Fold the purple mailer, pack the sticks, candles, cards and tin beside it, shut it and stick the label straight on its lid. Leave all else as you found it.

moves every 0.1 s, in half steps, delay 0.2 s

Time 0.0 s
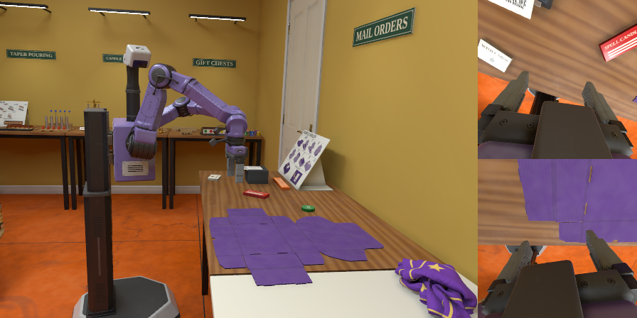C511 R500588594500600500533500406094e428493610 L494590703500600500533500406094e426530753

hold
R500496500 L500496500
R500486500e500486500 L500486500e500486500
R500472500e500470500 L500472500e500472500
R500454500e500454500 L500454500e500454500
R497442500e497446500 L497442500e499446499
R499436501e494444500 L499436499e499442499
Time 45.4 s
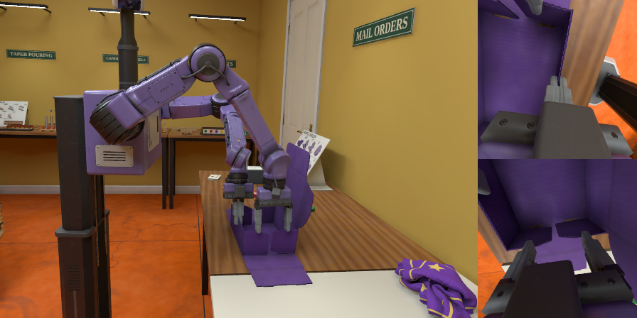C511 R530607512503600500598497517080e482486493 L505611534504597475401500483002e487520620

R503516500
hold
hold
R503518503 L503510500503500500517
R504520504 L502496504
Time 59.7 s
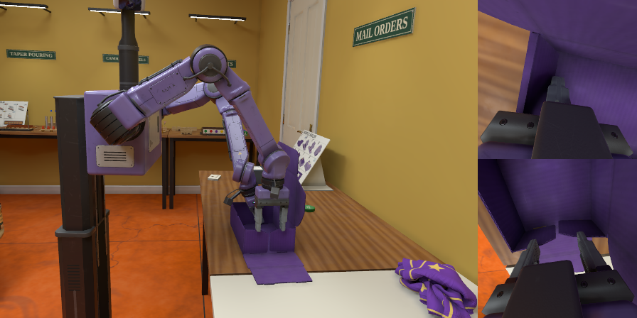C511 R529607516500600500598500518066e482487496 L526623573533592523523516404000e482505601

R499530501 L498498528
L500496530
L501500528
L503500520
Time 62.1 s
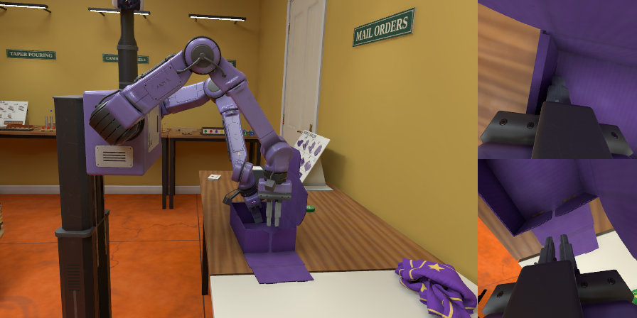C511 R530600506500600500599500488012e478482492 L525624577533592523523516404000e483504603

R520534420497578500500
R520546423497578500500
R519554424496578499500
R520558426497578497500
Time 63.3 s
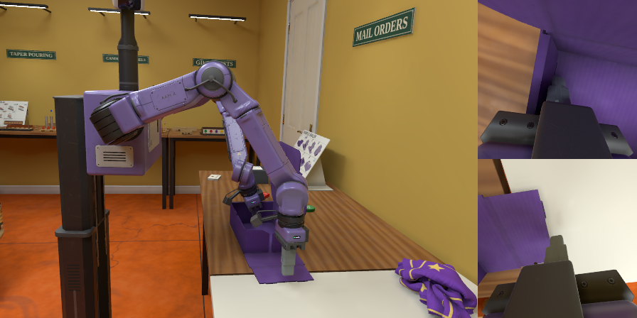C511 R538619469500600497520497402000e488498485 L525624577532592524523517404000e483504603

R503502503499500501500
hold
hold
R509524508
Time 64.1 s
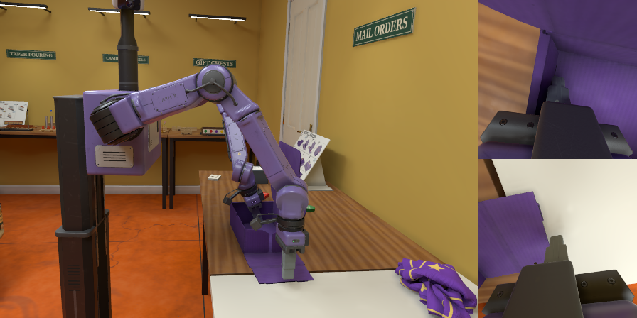C511 R538622469501600497518497402000e489501486 L525624577532592524523517404000e483504603

R502514513
R502508515
R501506520
R499498521509498503500
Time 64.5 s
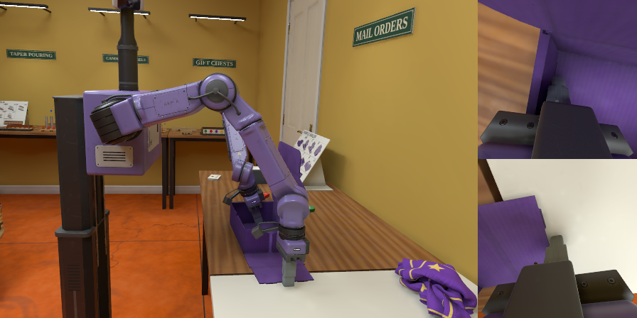C511 R538627470500600496518496402000e491505486 L525624577532592523523517404000e483504603

R502484518516498504500
R503460517524498506500e487474455
R501438520527500506500
R498416531527500506500
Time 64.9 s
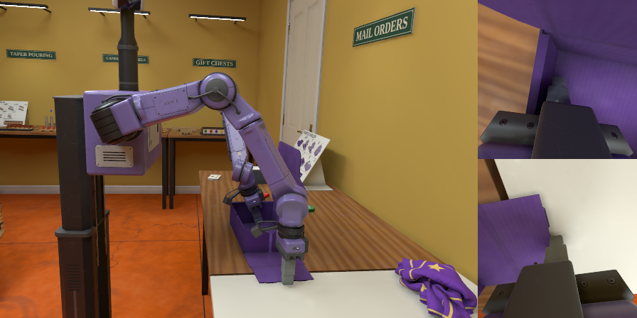C511 R538626472500600499519499402000e490504485 L525624577532592523522517404000e483504603

R494404544523502505500
R492398561519500504500
R492408567516500504500
R498462531513500504500
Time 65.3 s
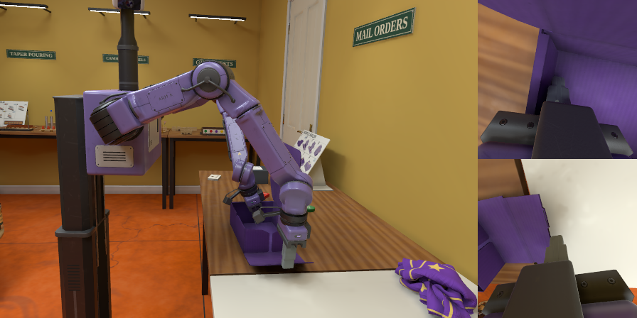C511 R538614475497599514519514403000e486496479 L525625577532592523522517404000e483504604

R508522483513500504500
R514564450
R515574446
R513568457
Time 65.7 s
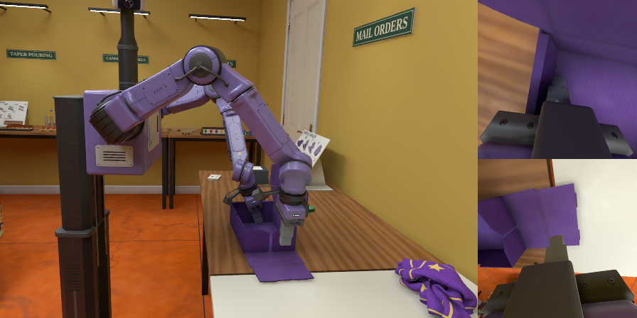C511 R536604481496598521518521404000e483490477 L525625577532592523523516404000e483505604

R510562466
R509544478
hold
R506508497
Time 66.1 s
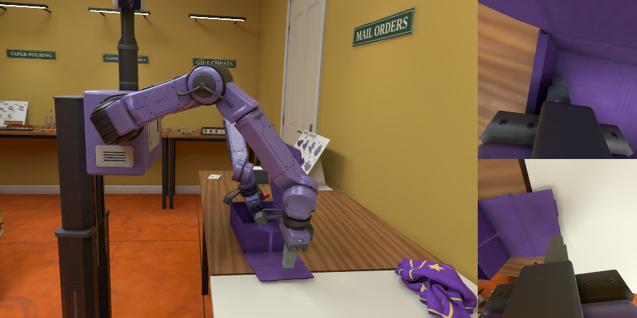C511 R538616472495597524518524405000e486501470 L525625577532592524523517404000e483504604

hold
hold
hold
hold
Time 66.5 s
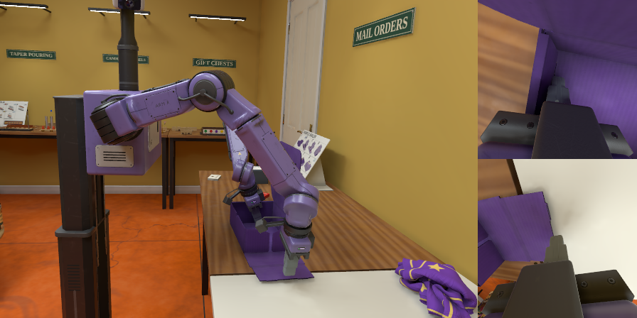C511 R538619471495597524518524405000e487504469 L525625577532592524523517404000e483504604

R504502504
hold
hold
hold
hold
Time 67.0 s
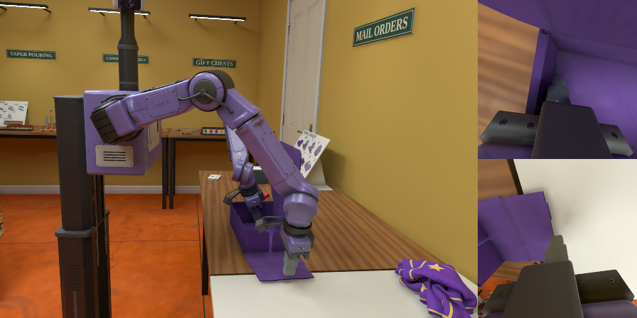C511 R538619471495597524518524405000e487503470 L525625577532592524523517404000e483504604

R504514501486500498500
R503526497470500494500
R503536497457500493500
R503536494456500492500
R503536500467500494500
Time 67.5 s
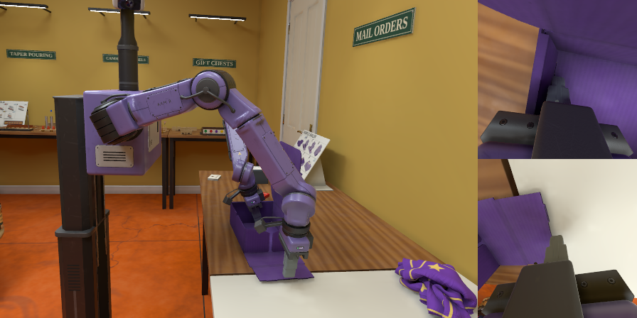C511 R538621471497599514518515403000e487503473 L525625577532592524523517404000e483505604

R502532504
R502524507
R503514508
R502508513
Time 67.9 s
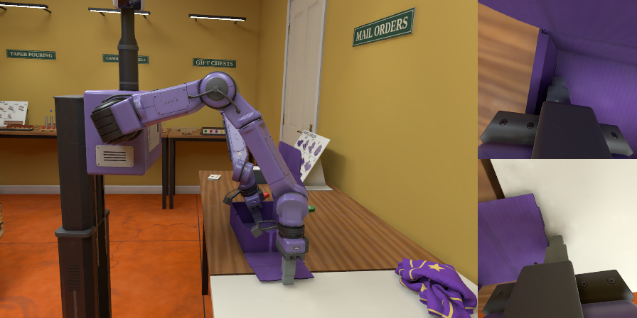C511 R538627470500600497518497402000e490504486 L525625577532592524523517404000e483504604

R501506517501500501500
R501498517509500503500
R502484515516500504500
R503460514524500506500
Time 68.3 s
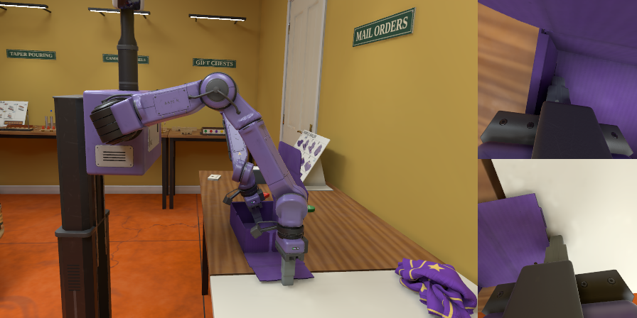C511 R538627471501600496518496402000e490505487 L525625577532592524523517404000e483505604

R501436520527500506500
R500416530527500506500
R497404541523500505500e465434479
R492398558519500504500
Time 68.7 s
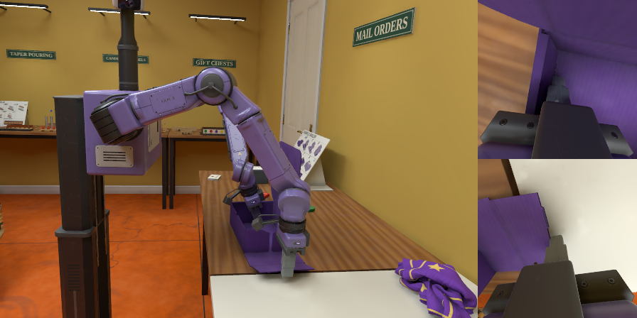C511 R538620473498600509518509402000e488501481 L525625577532592524523517404000e483505604

R492408564516500504500
R499460527514500502500
R511522480513500504500
R515564449
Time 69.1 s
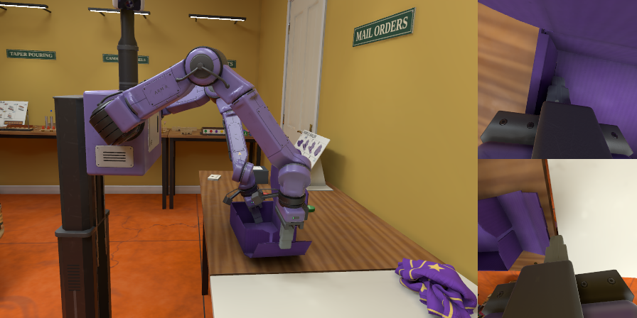C511 R536604482497598519518519404000e482490479 L525625577531592524523517404000e483505604

R514574447
R511568459
R510562466
R508544477
